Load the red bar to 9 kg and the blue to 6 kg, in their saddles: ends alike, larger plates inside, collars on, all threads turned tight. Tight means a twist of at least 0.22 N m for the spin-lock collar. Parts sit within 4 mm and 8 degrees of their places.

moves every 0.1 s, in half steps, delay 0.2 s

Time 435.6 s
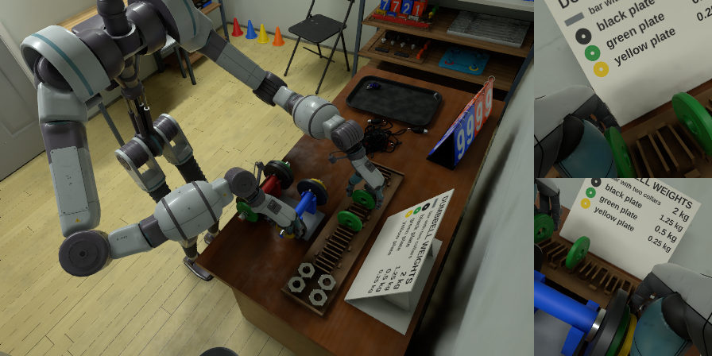C549 R495748409507599509583500444049t520512653i521606655m508556580e367693362 L568758441492599489419500558058t521497653i521390655m509446592e486713557

Rt501494500i500503500m500500507 Li505541495m500500496
Rt499500500i500499500m500500505 Lm500500496
Rt499503500i500498500 Lm500500496
Ri500498500m500500502 Lm500500496
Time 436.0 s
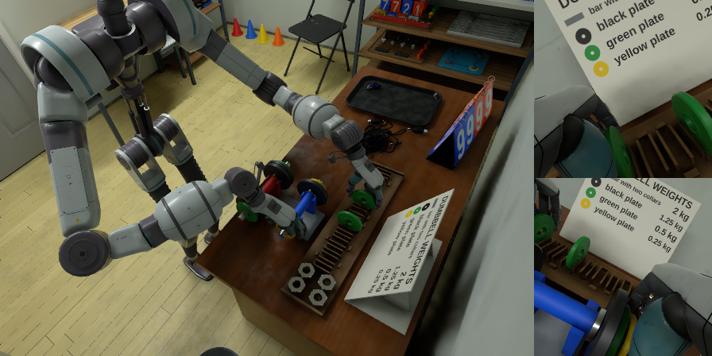C549 R495748409507599509583500444063t522501653i521615655m508554590e367693362 L568758441492599489419500558055t521494653i522390655m509446587e486713557

hold
Rt500501500m500500501 Lt503458495m500500496
hold
hold
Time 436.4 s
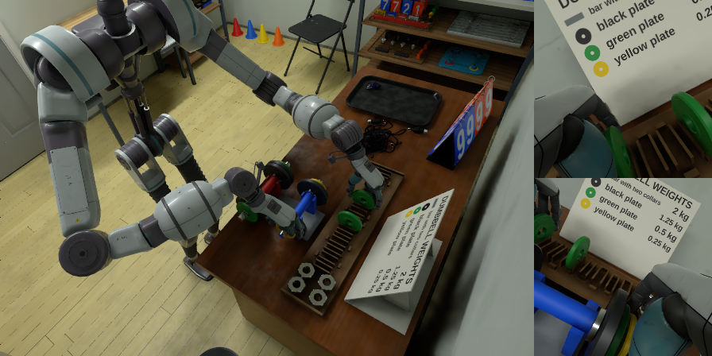C549 R495748409507599509583500444060t521503653i521613655m508554592e367693362 L568758441492599489419500558055t521494653i522390655m509446583e486713557

Lm500498498
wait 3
R500498500
R499488498
R498476496t500498500i500502500
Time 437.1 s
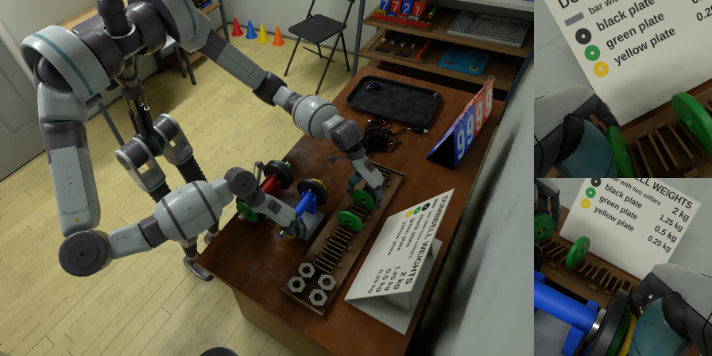C549 R495748409507599509583500444059t521504653i521613655m508554593e367693362 L568758441492599489419500558056t521494654i522390655m509445579e486713557

R498458496t500494500i500505500
R501442497t500491500i500508500e508476485 Lt504458495i503541495
R514426497e524470486
R536418500502502499500e545472491 L502498499
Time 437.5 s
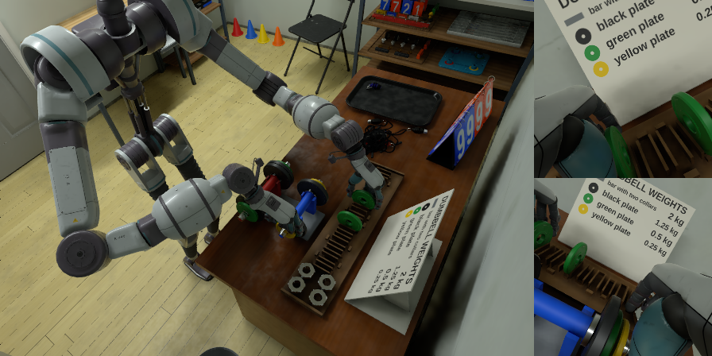C549 R495739408507599509583500444068t521498653i521618655m508554593e368690360 L568758441492599489419500558056t521494654i522390655m509445579e486713557

R563428509 L500488500
R585448514 L500476500
R599472520 L503456501
R603492523 L501442506
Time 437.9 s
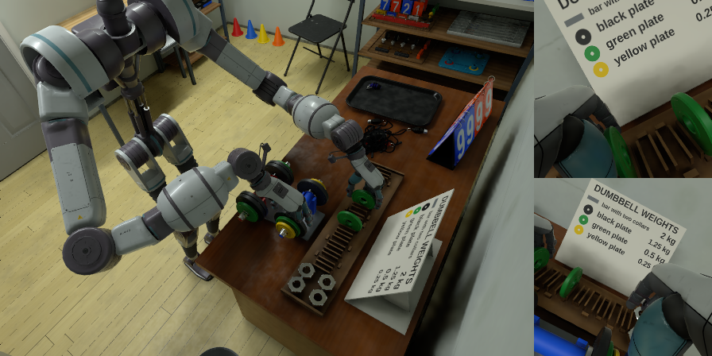C549 R504726409507599510582500443073t521494653i521621655m508554593e376686359 L568757441492599489419500558056t522494654i521390655m509445579e486713557

R603512523502502499500e588502543 L498430528
R602522521e583502546 L493430555
R600532522e578504550 L490446583500498500500
R596540524e573508553 L482468600
